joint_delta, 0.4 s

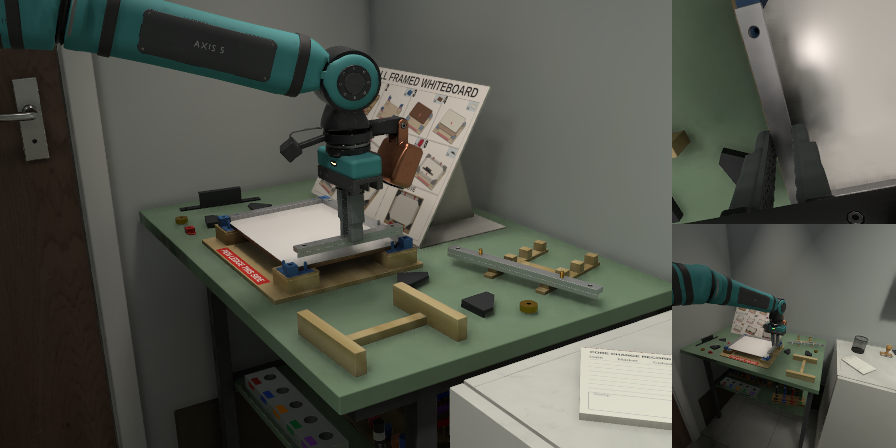R joints 18 6 101 0 72 -12, 679 -198 876, 0 0 -100, 10 99 0, 14. Base. Camera 58 -1116 1258, 52 80 -32, 83 -56 -5

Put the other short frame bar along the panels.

R501501504500495498486 B500500500
